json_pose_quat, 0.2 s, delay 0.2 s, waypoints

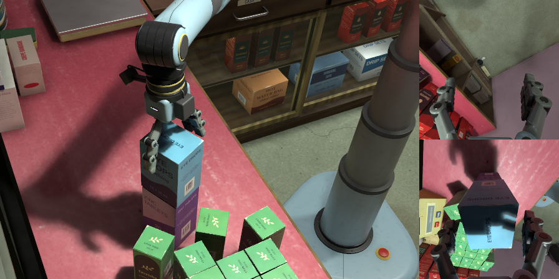R 481 -497 255, 7 11 -99, -88 47 -1, 104. L 615 241 263, 0 0 -100, 0 100 0, 104. Camera 1183 -370 1047, -68 -6 -73, -15 99 6
{"right": {"position": [0.481, -0.497, 0.255], "rotation": [0.060, -0.513, 0.856, 0.029], "gripper": 0.104}, "left": {"position": [0.615, 0.241, 0.263], "rotation": [0.000, 0.000, -1.000, 0.000], "gripper": 0.104}}

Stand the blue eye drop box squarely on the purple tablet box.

{"right": {"position": [0.477, -0.503, 0.343], "rotation": [0.059, -0.513, 0.856, 0.029]}}
